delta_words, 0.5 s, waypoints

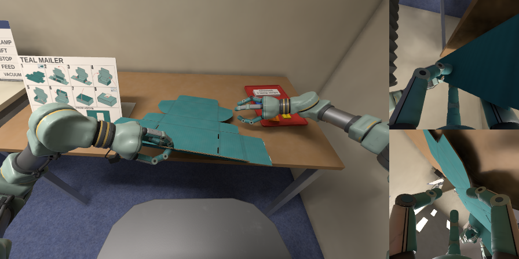R 192 439 519, -88 36 30, -23 23 -95, 50, tips 0 -33 146, 29 17 146, -28 17 146. L -76 364 270, 76 60 25, -53 35 77, 0, tips 0 5 145, 10 -5 144, -4 -4 146. Base. Head -1 47. Camera 1341, 0 73 68, 100 0 0

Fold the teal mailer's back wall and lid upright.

R left 22 down 44 near 26 tipnear 3 cw 1 tipright 6 close 11t500505500i495497500m504497500 L right 1 open 33t500474481i472517476m532520468 B500500500
